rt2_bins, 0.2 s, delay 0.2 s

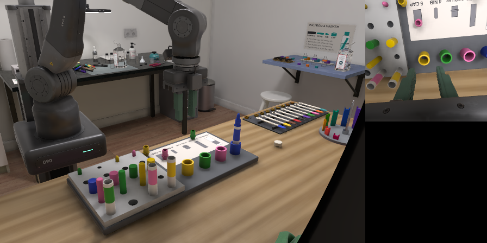R 483 242 190, 0 0 -100, -6 100 0, 33. Camera 1061 -174 464, -75 53 -39, 57 82 1

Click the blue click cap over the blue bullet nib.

0 125 90 123 128 128 128 178
